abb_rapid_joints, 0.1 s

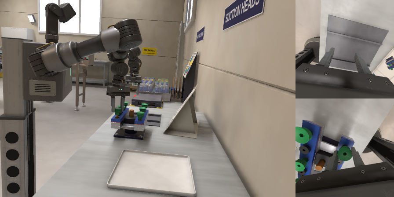R joints 114 18 -107 129 -68 12 88, 396 -122 156, 0 0 -100, -92 -38 0, 38. L joints 119 45 -125 98 -74 18 35, 528 390 167, 0 0 -100, 97 -25 0, 61. Torso joints 700. Base. Camera 328 -1397 450, 17 97 -18, 98 -16 7
T_ROB_R: MoveAbsJ [113.6,17.5,-107.4,129.0,-68.2,11.6,87.6], vmax, fine, tool0;
T_ROB_R: g_MoveTo 37.8;
T_ROB_L: MoveAbsJ [118.9,45.2,-125.0,97.9,-73.9,18.0,34.8], vmax, fine, tool0;
T_ROB_L: g_MoveTo 60.9;
Set_torso [700.0];
Set_base [0.0,0.0,0.0];

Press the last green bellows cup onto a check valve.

T_ROB_R: MoveAbsJ [113.0,17.3,-107.7,129.0,-68.2,10.7,87.7], vmax, fine, tool0;
T_ROB_R: g_MoveTo 29.4;
T_ROB_L: MoveAbsJ [118.9,45.2,-125.0,98.0,-73.9,18.0,34.8], vmax, fine, tool0;
